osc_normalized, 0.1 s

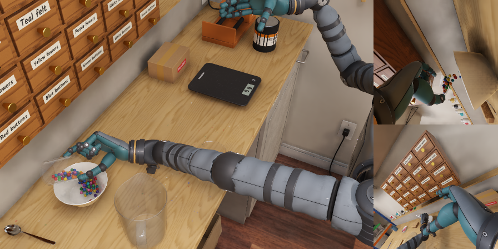R 470 -217 372, 26 95 -19, 96 -23 14, 96, tips 15 -12 123, 21 106 124, 4 106 125, -13 107 122, -28 104 102. L 716 220 126, 44 89 -10, -88 40 -27, 38, tips 16 -10 125, 15 -82 126, 6 -45 63, -10 -42 56, -22 -42 51. Camera 179 647 883, 33 -63 -70, -89 -45 -1

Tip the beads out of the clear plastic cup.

[0.000, 0.000, 0.000, 0.000, 0.000, 0.000, -1.00, 0.000, 0.000, 0.000, 0.000, 0.000, 0.000, 0.000, 0.000, 0.000, 0.000, 0.000, 0.000, 0.000, 0.000, 0.000, -0.002, -0.003, 0.015, 0.045, 0.018, -0.012, 0.53, 0.000, 0.000, 0.000, 0.000, 0.000, 0.000, 0.000, 0.000, 0.000, 0.000, 0.000, 0.000, 0.000, 0.000, 0.000]
